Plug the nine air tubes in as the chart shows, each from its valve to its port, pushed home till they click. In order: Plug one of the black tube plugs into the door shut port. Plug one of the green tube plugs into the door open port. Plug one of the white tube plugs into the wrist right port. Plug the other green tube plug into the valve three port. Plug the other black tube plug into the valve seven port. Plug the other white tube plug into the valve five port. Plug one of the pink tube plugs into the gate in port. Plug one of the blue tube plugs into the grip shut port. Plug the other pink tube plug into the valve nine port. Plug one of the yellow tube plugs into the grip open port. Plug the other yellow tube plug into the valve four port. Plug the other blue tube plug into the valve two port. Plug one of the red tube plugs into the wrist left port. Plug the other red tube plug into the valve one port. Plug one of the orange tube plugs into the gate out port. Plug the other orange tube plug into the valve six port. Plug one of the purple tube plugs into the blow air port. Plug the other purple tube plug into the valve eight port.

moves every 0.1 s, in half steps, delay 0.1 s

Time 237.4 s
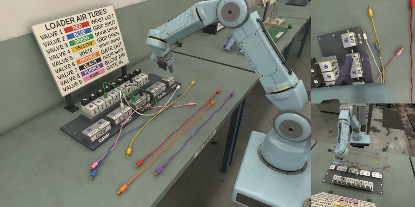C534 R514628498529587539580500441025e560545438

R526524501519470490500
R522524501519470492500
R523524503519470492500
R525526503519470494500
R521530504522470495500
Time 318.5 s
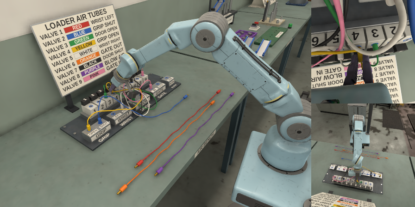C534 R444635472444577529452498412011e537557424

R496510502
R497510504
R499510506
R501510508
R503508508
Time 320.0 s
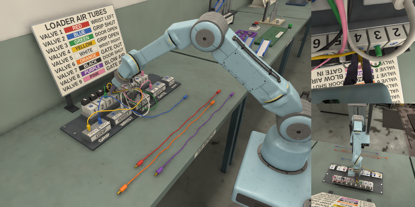C534 R444637473443577528452497412011e537558426

R500516500500500500500
R498518500
R498520500
R498522500498500500500
R500524500
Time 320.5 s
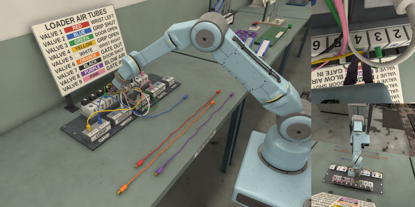C534 R444637473442577529452497412011e537558426

R498524500
R498526500500500496500
R498526500500500498500
R500524500
R500526500498500498500
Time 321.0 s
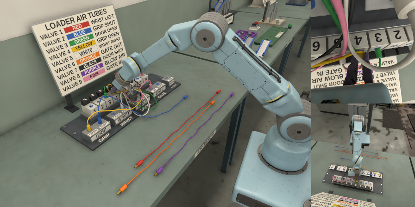C534 R445638473441575530453498412011e537558425

R498526500500500498500
R498502500498500498500
hold
R498502502498500500500
hold
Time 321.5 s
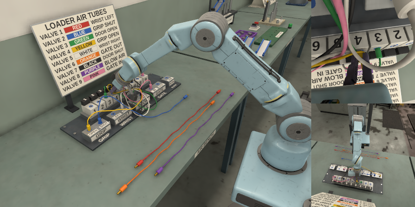C534 R445638473441575530453498412011e538558425

hold
R498508500
R498512500
R498518500
R498524500
hold
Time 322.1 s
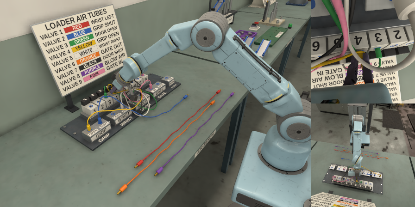C534 R445638473440574530453498412011e538557426

hold
R498514502498500498500
R498504502500500500500
R498494502
R498486502
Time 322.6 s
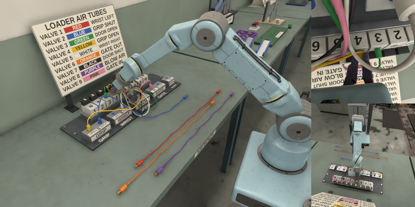C534 R445638473440574531453498412011e538557425

R498482502
R498484500
R502494496
R507500489
R512498484
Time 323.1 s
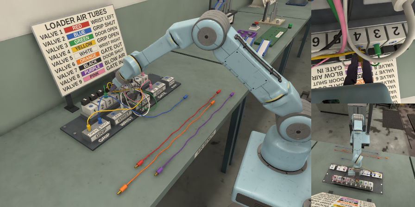C534 R445635472440573531453498412011e539556425

R516502480
R514500482
R512500484
hold
R502502498
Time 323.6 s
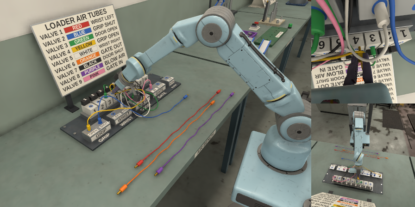C534 R448635468440574531453498412011e541553422

hold
hold
hold
R497498506
R493496511
R488498516
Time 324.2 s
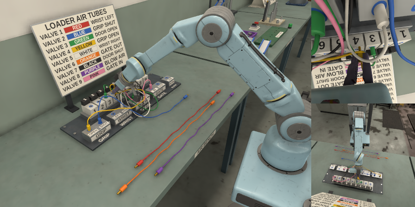C534 R448635468440574531453498412011e541553422

R486500518
R486500516
R490500513
hold
R497500504
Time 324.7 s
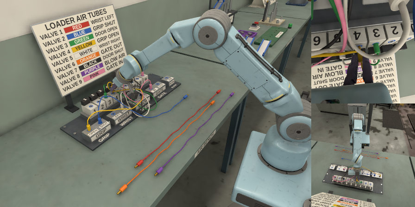C534 R445635473440574531453498412011e539556425

R498500500
R498504500
R500506500
R500508500
hold
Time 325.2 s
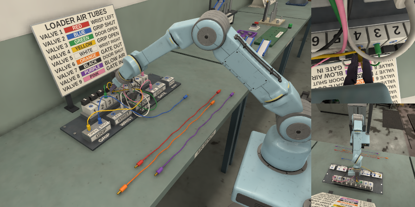C534 R444635473440574531453498412011e539556425

hold
hold
hold
R498512500
R500522500
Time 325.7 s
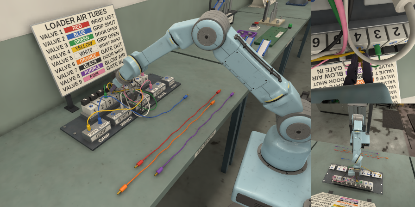C534 R445636473440574531453498412011e539556425

R500532500
R500534500
R500536502
hold
R500534500495502495500
